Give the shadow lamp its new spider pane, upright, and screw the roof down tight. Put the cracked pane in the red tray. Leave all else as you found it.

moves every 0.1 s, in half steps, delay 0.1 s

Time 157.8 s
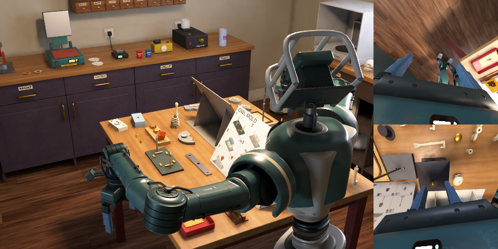C526 R614704703500600501560500420044e654656639 L450699501500600501544500590110e487640435

R558506487500470500500
R570520483500466500500
R577538480498462500500
R581552481498462500500
R577562482498464500500
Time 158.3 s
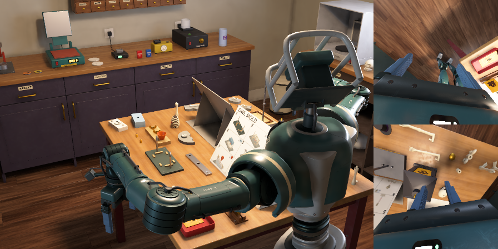C526 R631709699500600500582500442044e665658633 L450699501500600501544500590110e487640435

R575572482500464498500
R567580482500466500500
R556586484498466500500
R543588490498468500500
R532588494500470500500
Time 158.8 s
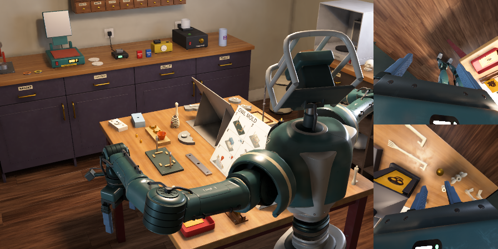C526 R650733695500600500597500474044e674659626 L450699501500600501544500590110e487640435

R519572496500474500500
R509550496500482500500
R502526498
R502508500500498500500
R500500500
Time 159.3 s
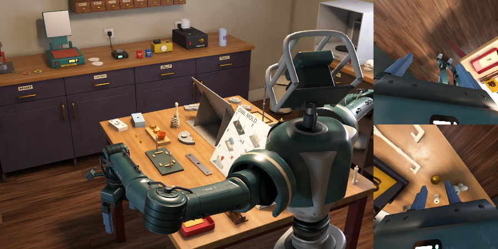C526 R653745694500600500599500488044e672660627 L450699501500600501544500590110e487640435

hold
R500500500500500500496
R500512500
R498530500
R498550500
R498562500
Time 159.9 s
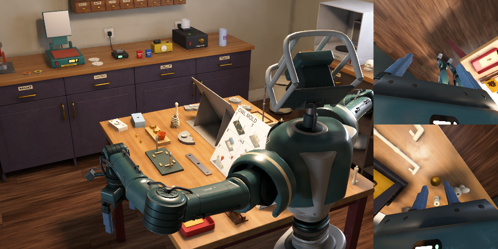C526 R652751694500600500599500488040e670661629 L450699501500600501544500590110e487640435

R500558500
R500546500
R502526500
hold
R500500500
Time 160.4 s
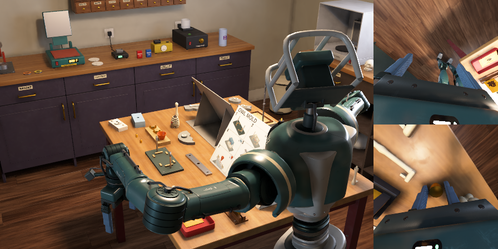C526 R652761694500600500599500488040e665664633 L450699501500600501544500590110e487640435

hold
R500500500500500500460
hold
hold
hold
hold
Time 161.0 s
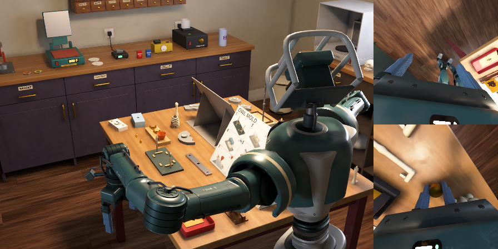C526 R652761694500600500599500488029e665664633 L450699501500600501544500590110e487640435

hold
R500486500
R498468500
R496442501
R494420501
R489406504
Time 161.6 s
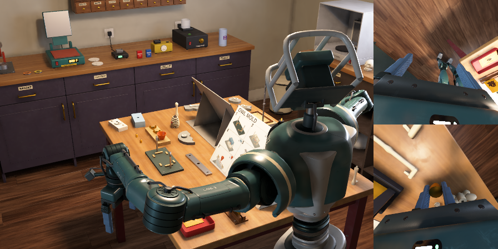C526 R652752694500600500599500488029e670661629 L450699501500600501544500590110e487640435

R483404505500500500500
R472404507
R466406508
R457408510500494500500
R449414513500490500500
